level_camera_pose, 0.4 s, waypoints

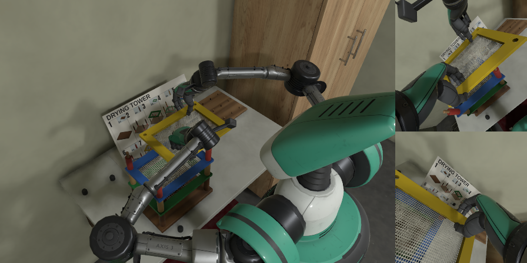R -34 803 899, 4 100 -4, -70 6 71, 25, tips 15 27 124, 24 68 125, 6 67 124, -10 43 56, -22 42 51. L -19 803 697, -3 100 5, 53 5 -84, 26, tips 14 -24 124, 23 -66 125, 5 -63 125, -10 -43 56, -22 -42 51. Base. Camera 1139, 1 71 70, 100 -2 0
R491701475504600496430506571025t500500500i500500500m500500500r500500500l500500500 L495701424497600505553505416026t500500500i500500500m500500500r500500500l500500500 B500500500

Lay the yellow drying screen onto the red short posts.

R478704464504600495429506571010t501515496i499492498m500491497r500499500l501500500 L482703413497600504554505416011t503482495i500510497m500506498r500501500l501500501
